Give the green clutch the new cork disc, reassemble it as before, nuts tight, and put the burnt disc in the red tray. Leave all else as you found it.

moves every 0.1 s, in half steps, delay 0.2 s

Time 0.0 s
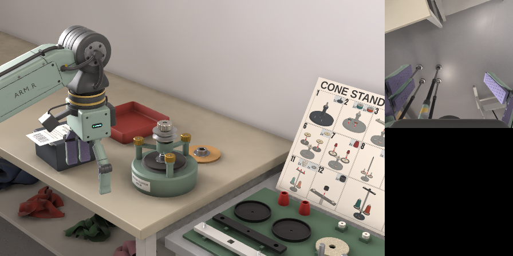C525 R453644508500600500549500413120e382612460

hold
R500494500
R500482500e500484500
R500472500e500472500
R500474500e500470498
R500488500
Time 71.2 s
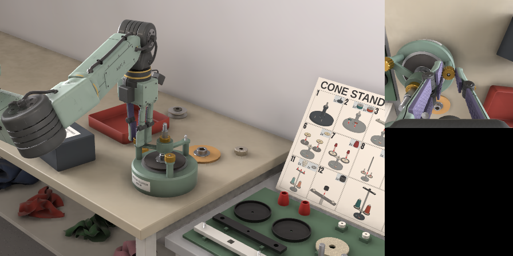C525 R467664597500600500428500569026e426623519

R500500500500618500500
R500498500500618500500e478450505
R500498500500616500500e484464504
R500500500500618500500e492482501
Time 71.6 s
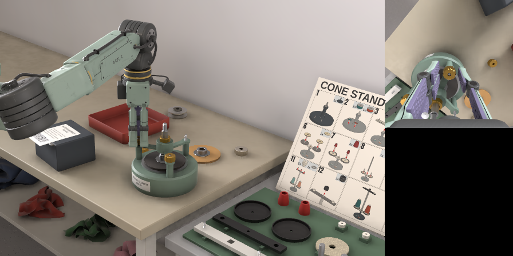C525 R467664597500600500502500600036e422614519

R500500500500620500500e498494500
R500500500500622500500e498496500
R500500500500620500500e502506500
R500500500500618500500
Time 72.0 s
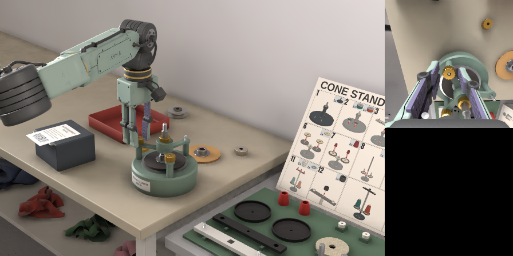C525 R467664597500600500578500563035e420608520

R502500500500618500500e502504500
R500500500500620500500e502506500
R500500500500618500500e502506500
R500500500500616500500e498494500
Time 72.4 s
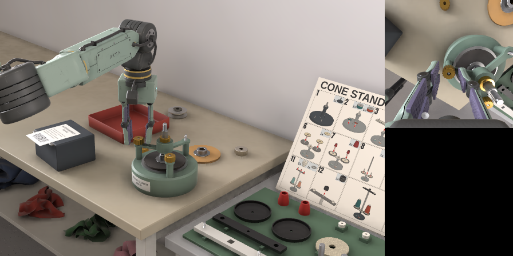C525 R467664597500600500598500479035e420608520

R500500500500618500500e500496500
R500500500500620500500e502502500
R500500500500618500500e500500500
R500500500500618500500e502506500
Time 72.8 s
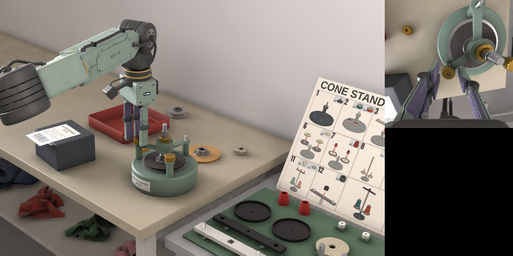C525 R467664597500600500546500411035e420608520

R500500500500618500500e500500500
R500500500500614500500e502504500
R500500500500600500500
R500500500502570500480
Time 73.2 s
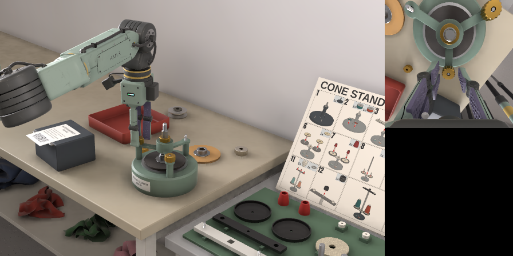C525 R468664597500600500462500408035e420609520

R500500500500506500500
R500500500500440500500
R500500500500400500500e517544494
R500500500500386500500
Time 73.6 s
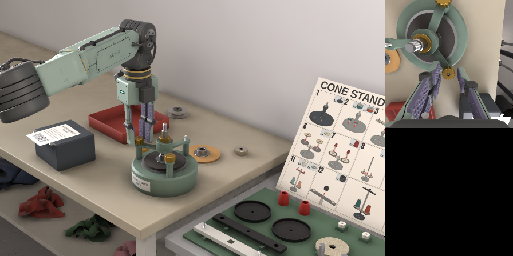C525 R467664597500600500425500434028e420608520

R500500500500380500500e520548497
R500500500500382500500e510522501
R500500500500380500500e504508501
R500500500500380500490e500500500
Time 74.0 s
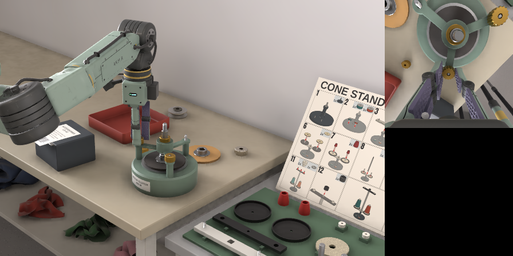C525 R468664597500600500494500400023e424618519

R500500500500380500500e500500500
R500500500500382500500e498494500
R500500500500380500500e500500500
R498500500500380500500e498496500
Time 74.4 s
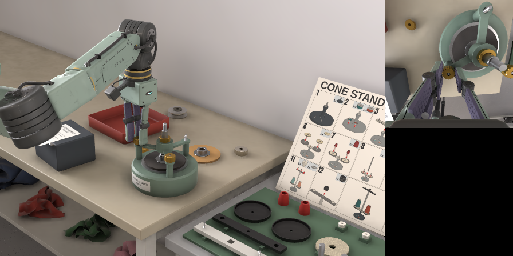C525 R468664597500600500574500432023e424619519

R498500498500380500500e500502500
R500500498500380500500e500498502
R500500498500378500500e500502500
R500500498500382500500e498496500
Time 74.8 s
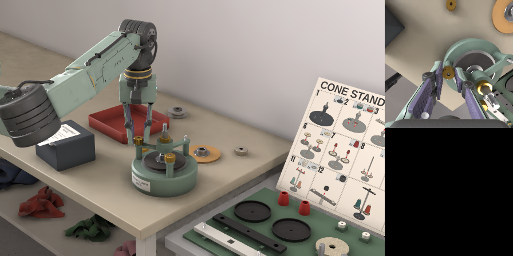C525 R468664597500600500600500502023e424618519

R500500498500382498500e500502500
R500500498500380498500e498498498
R500500498500380500500e500502500
R500500498500382500500e498498500
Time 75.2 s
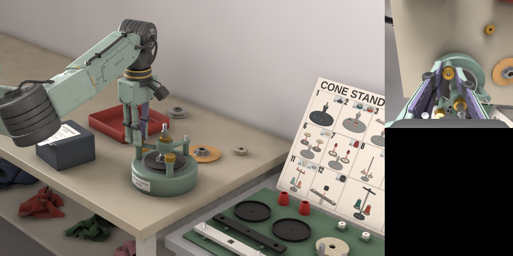C525 R468664597500600500552500585023e424618519

R500500498500382500500e500504498
R500500498500384500500e508520499
R500500498500400500500e510528499
R500500498500422500500
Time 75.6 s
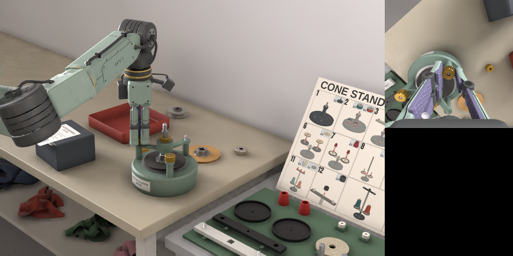C525 R467664597500600500478500597023e424618519

R500500498500456500500
R502500498500484500500
hold
hold
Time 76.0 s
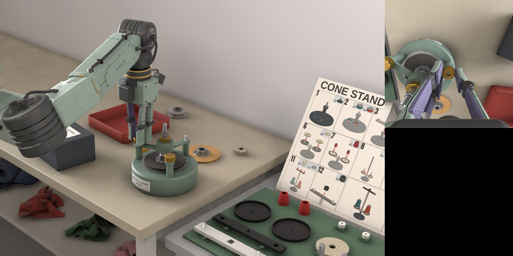C525 R467664597500600500422500562023e426624519

R500500498500540500512e492484497
R500500498500582500500
R502500498500606500500e482460498
R502500500500614500500
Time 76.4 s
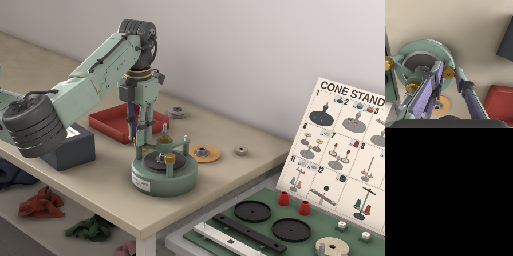C525 R467664597500600500427500569023e426623519

R500500502500620500500e480450503
R500500502500620500500e478446505
R500500500500620500500e484462504
R500500500500620500500e492486501
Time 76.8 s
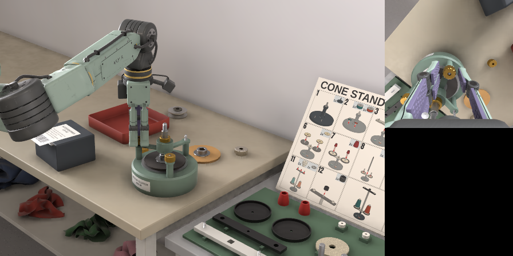C525 R468664597500600500501500600035e422614519

R500500500500618500500e496496499
R500500500500618498500e496496499
R500498500500620498500e500502498
R500500500500618500500e500498500
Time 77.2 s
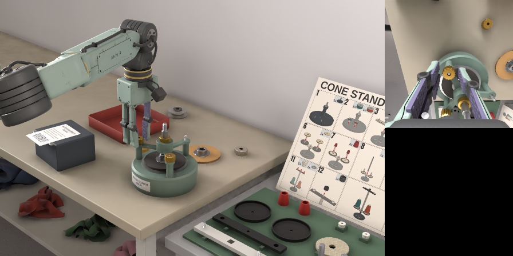C525 R468664597500600500578500563035e420609520

R500500500500620502500e502504500
R500500500500618500500e500502500
R500500500500618500500e500504498
R500500500500618500500e498494500
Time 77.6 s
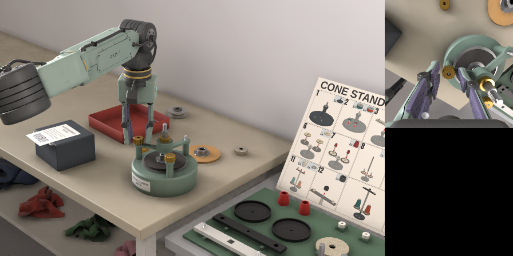C525 R467664597500600500598500479035e420608520

R500500500500620500500e500498500
R500500500500620500500e502504500
R500500500500620500500e500500500
R500500500500620500500e502504498
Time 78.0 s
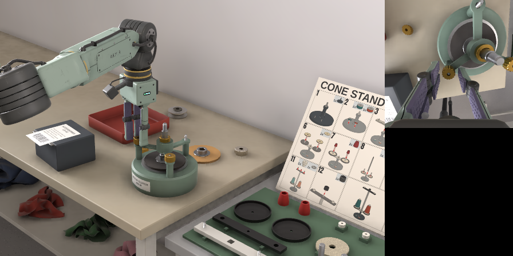C525 R467664597500600500547500412035e420608520

R500500500500620500500e498498498
R500500500500618500500e502506498
R500500500500600500500
R500500500502570500480e498502498
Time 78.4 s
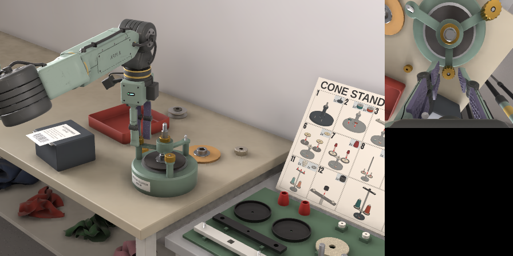C525 R467664597500600500461500408035e420608520

R500500500500506500500
R500500500500440500500
R500500500500400500500
R500500500500386500500e520548497
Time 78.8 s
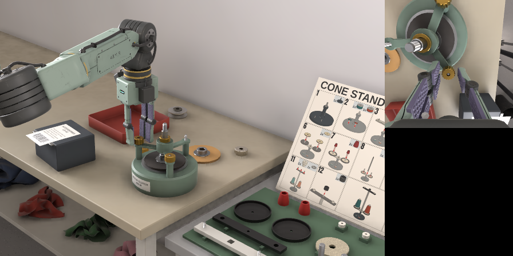C525 R467664597500600500422500438034e420610520

R500500500500382500500e512528498
R500500500500382500500e504508499
R500500500500382500500e500500500
R500500500500382500500e500500500
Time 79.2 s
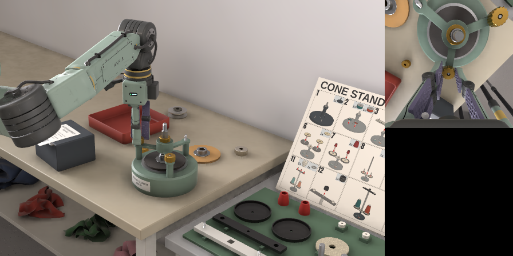C525 R468663597500600500495500400023e424618519

R500500500500380500500e500500500
R500500500500380500500e500500500
R498500500500380500500e498496500
R498500500500382500500e498498498
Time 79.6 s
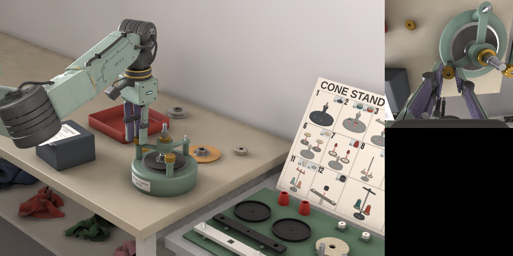C525 R468663597500600500565500424023e424619519

R498500498500382500500e500502500
R500500498500380500500e500502500
R500500498500380500500e500500500
R500500498500380500500e498498498
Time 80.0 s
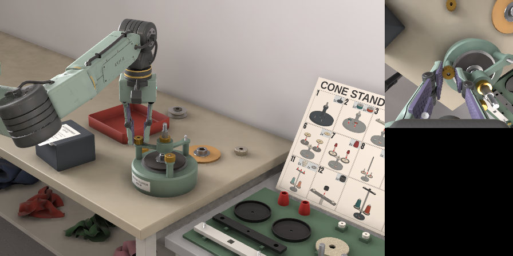C525 R468663597500600500599500513023e424618519

R500500498500380498500e498500498
R500500498500382498500e498500498
R500500498500382500500e498500498
R500500498500382500500e498500498
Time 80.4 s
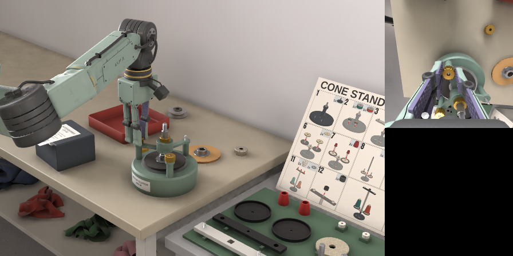C525 R468663597500600500552500585023e424618519

R500500498500382500500e506518499
R500500498500384500500e512534498
R500500498500398500500
R500500498500424500500e510528501
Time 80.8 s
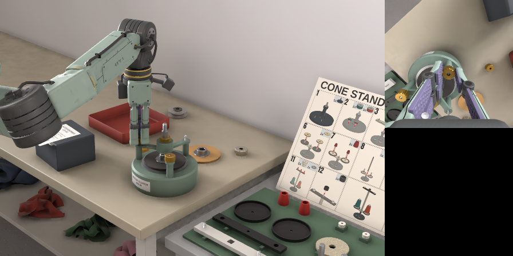C525 R467663597500600500468500595023e425619519

R502500498500458500500
hold
R502500498500498500500
hold
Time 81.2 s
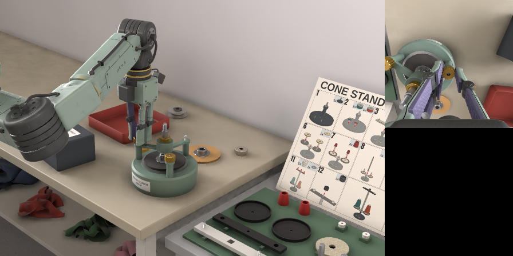C525 R467663597500600500422500562023e427625519

R500500498500508500512
R500500498500540500500
R502500500500576500500e490472499
R500500502500602500500e484458498
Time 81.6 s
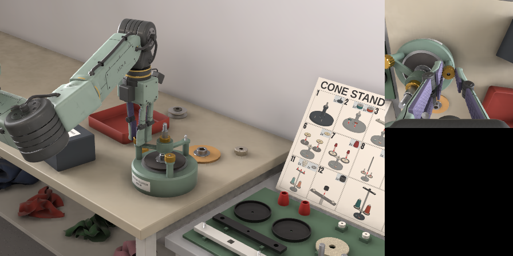C525 R467663597500600500422500562024e427626519

R500500500500614500500e480454499
R500500500500620500500
R500500500500620500500e480452503
R500500500500620500500e476446503
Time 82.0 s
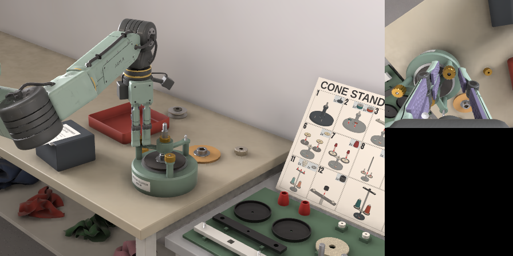C525 R467663597500600500468500595035e424618519

R500500500500622500500e484468500
R500500500500618500500e494488501
R500500500500618500500e498496500
R500500500500618500500e496494501
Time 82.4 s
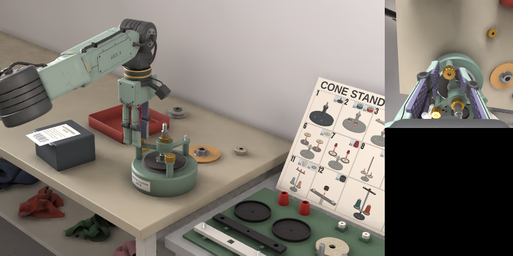C525 R467663597500600500553500584035e420609520

R500498500500620500500e500504498
R500498500500618500500e500500500
R500500500500622500500e502504500
R500502500500618500500e502504500
